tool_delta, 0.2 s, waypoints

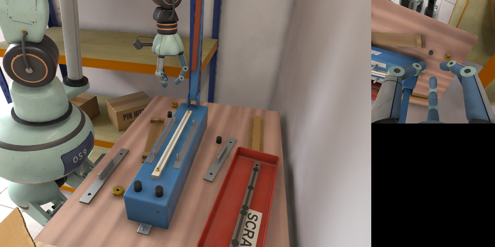R -52 320 755, 0 100 0, 46 0 89, 33, tips 0 -25 147, 21 12 146, -21 12 146. Base. Camera 453, 0 54 84, 100 -1 0

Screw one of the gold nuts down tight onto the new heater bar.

R506529504500500481499t500500500i500500500m500500500
